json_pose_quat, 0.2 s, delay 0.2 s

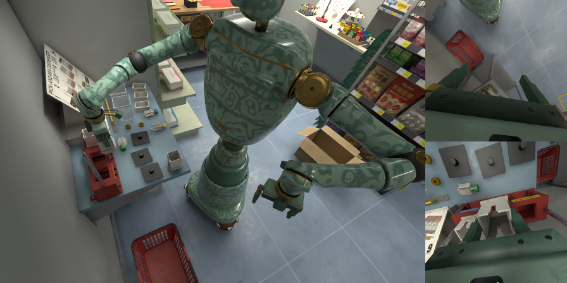R 522 -322 957, -1 0 -100, 33 94 0, 55. L 295 357 1025, 0 -1 -100, -34 94 -1, 110. Base. Camera 679 347 1680, -52 -37 -77, -68 73 10
{"right": {"position": [0.522, -0.322, 0.957], "rotation": [0.003, -0.167, -0.986, -0.001], "gripper": 0.055}, "left": {"position": [0.295, 0.357, 1.025], "rotation": [0.000, 0.174, -0.985, 0.003], "gripper": 0.110}, "base": [0.000, 0.000, 0.000]}

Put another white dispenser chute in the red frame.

{"right": {"position": [0.572, -0.343, 0.952], "rotation": [-0.003, -0.170, -0.985, 0.003], "gripper": 0.046}}
